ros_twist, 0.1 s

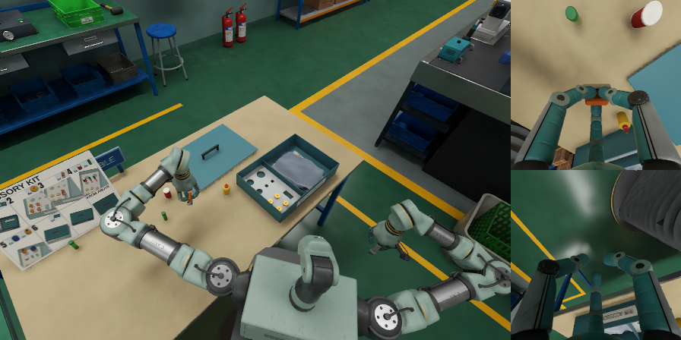R 330 -280 150, 0 0 -100, 1 100 0, 27, tips 0 -21 146, 19 11 147, -19 11 147. L 375 489 117, 0 0 -100, 65 76 0, 12, tips 0 13 145, 9 -3 145, -17 -9 147. Base. Camera -182 113 1062, 63 11 -77, 23 -97 5

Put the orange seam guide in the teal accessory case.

right_twist: {linear: {x: 0.000, y: 0.000, z: 0.000}, angular: {x: 0.00, y: 0.00, z: 0.00}}
right_gripper: {position: 0.027}
right_thumb: {thumb_x: 0.000, thumb_y: 0.000, thumb_z: 0.000}
right_index: {index_x: 0.000, index_y: 0.000, index_z: 0.000}
right_middle: {middle_x: 0.000, middle_y: 0.000, middle_z: 0.000}
left_twist: {linear: {x: 0.042, y: -0.129, z: 0.035}, angular: {x: 0.00, y: -0.01, z: -0.61}}
left_gripper: {position: 0.000}
left_thumb: {thumb_x: 0.000, thumb_y: 0.000, thumb_z: 0.000}
left_index: {index_x: -0.002, index_y: 0.025, index_z: -0.010}
left_middle: {middle_x: 0.000, middle_y: 0.000, middle_z: 0.000}
cmd_vel: {linear: {x: 0.000, y: 0.000}, angular: {z: 0.00}}
